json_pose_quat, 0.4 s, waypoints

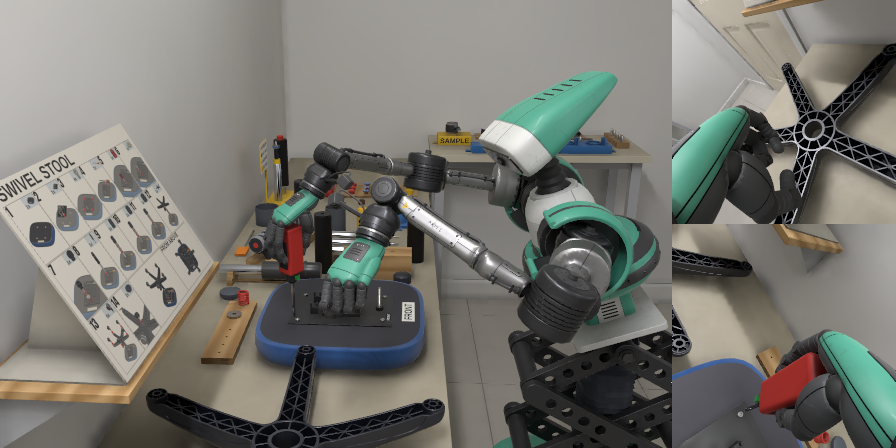R 678 116 227, -1 0 -100, 85 53 -1, 34, tips 2 23 122, 21 69 125, 6 75 126, -15 74 121, -28 68 109. L 545 415 233, 7 -2 -100, -50 -86 -2, 11, tips 18 -29 106, 17 -65 108, 7 -43 74, -10 -40 66, -21 -39 59. Base. Camera 433 1518 777, 10 -94 -32, -99 -10 -2
{"right": {"position": [0.678, 0.116, 0.227], "rotation": [0.003, -0.484, -0.875, 0.002], "gripper": 0.034, "thumb": [0.002, 0.023, 0.122], "index": [0.021, 0.069, 0.125], "middle": [0.006, 0.075, 0.126], "ring": [-0.015, 0.074, 0.121], "little": [-0.028, 0.068, 0.109]}, "left": {"position": [0.545, 0.415, 0.233], "rotation": [0.000, -0.965, 0.260, -0.035], "gripper": 0.011, "thumb": [0.018, -0.029, 0.106], "index": [0.017, -0.065, 0.108], "middle": [0.007, -0.043, 0.074], "ring": [-0.010, -0.040, 0.066], "little": [-0.021, -0.039, 0.059]}, "base": [0.000, 0.000, 0.000]}

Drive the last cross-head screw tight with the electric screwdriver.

{"right": {"position": [0.677, 0.117, 0.227], "rotation": [0.002, -0.414, -0.910, 0.005], "gripper": 0.019, "thumb": [0.016, 0.068, 0.104], "index": [0.020, 0.044, 0.116], "middle": [0.005, 0.057, 0.120], "ring": [-0.012, 0.068, 0.120], "little": [-0.027, 0.068, 0.109]}, "left": {"gripper": 0.010, "thumb": [0.018, -0.029, 0.107], "middle": [0.006, -0.043, 0.074], "little": [-0.021, -0.039, 0.058]}}
